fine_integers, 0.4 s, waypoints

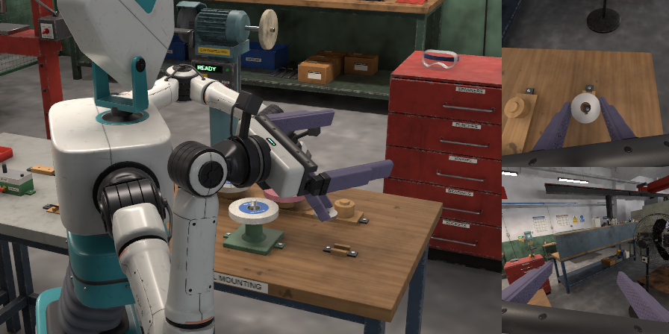R 354 -433 504, 95 29 -7, 26 -92 -28, 128. L 554 143 111, 46 -24 -86, -46 -89 0, 56. Base. Camera -67 -1345 864, 26 89 -37, 96 -28 -1
35374,-43277,50449,-20509,-116,-18330,12800,55379,14296,11067,28281,-6871,7881,5576,0,0,0

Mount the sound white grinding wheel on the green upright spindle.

35360,-43288,50441,-20508,-113,-18332,12800,51341,16982,14425,30195,-555,8322,4699,0,0,-5
